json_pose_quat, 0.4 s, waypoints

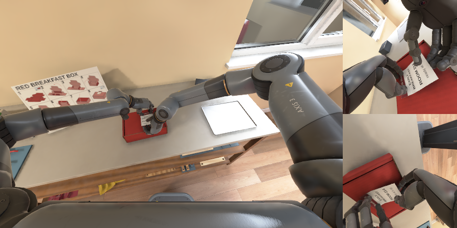R 496 126 114, 54 70 -48, -57 -12 -81, 14, tips 17 34 123, 25 65 124, 6 64 124, -14 62 121. L 582 153 98, 18 3 -98, -43 90 -5, 30, tips 17 -24 123, 26 -70 125, 6 -71 125, -15 -70 121. Base. Head 0 52. Camera 124 0 669, 62 0 -79, 0 -100 0
{"right": {"position": [0.496, 0.126, 0.114], "rotation": [0.507, -0.744, 0.429, -0.068], "gripper": 0.014, "thumb": [0.017, 0.034, 0.123], "index": [0.025, 0.065, 0.124], "middle": [0.006, 0.064, 0.124], "ring": [-0.014, 0.062, 0.121]}, "left": {"position": [0.582, 0.153, 0.098], "rotation": [0.092, -0.225, 0.970, -0.006], "gripper": 0.030, "thumb": [0.017, -0.024, 0.123], "index": [0.026, -0.070, 0.125], "middle": [0.006, -0.071, 0.125], "ring": [-0.015, -0.070, 0.121]}, "base": [0.000, 0.000, 0.000], "head": [-0.002, 0.907]}

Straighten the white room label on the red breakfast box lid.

{"right": {"rotation": [0.507, -0.744, 0.430, -0.067], "gripper": 0.023, "thumb": [0.017, 0.030, 0.124], "index": [0.026, 0.072, 0.124], "middle": [0.006, 0.065, 0.124], "ring": [-0.014, 0.064, 0.121]}, "left": {"position": [0.582, 0.153, 0.093], "rotation": [0.091, -0.224, 0.970, -0.008], "gripper": 0.031, "thumb": [0.017, -0.023, 0.123], "middle": [0.006, -0.070, 0.124], "ring": [-0.014, -0.070, 0.121]}}
